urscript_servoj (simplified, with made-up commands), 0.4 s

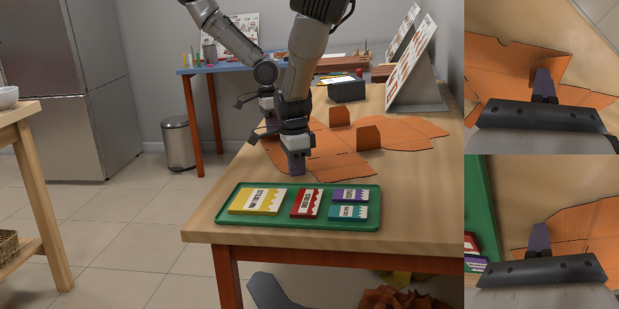R joints -46 23 -52 84 -34 -44 92, -172 -149 12, 0 0 -100, 25 97 0, 0. L joints -57 5 -24 95 -18 -41 16, -109 106 40, -2 -9 -100, 25 96 -9, 0. Torso joints 640. Base. Camera -660 -1096 469, 30 89 -35, 92 -36 -12
right: servoj([-0.7952, 0.3973, -0.9047, 1.4721, -0.6005, -0.7751, 1.6047])
right: rq_move(255)
left: servoj([-0.9961, 0.0791, -0.4103, 1.6626, -0.3211, -0.7161, 0.2853])
left: rq_move(255)
set_torso([0.640])
set_base([0.000, 0.000, 0.0000])

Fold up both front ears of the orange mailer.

right: servoj([-0.7919, 0.3928, -0.9052, 1.4682, -0.5992, -0.7755, 1.6025])
left: servoj([-0.9483, 0.0624, -0.4139, 1.5681, -0.3121, -0.6709, 0.2899])
left: rq_move(254)
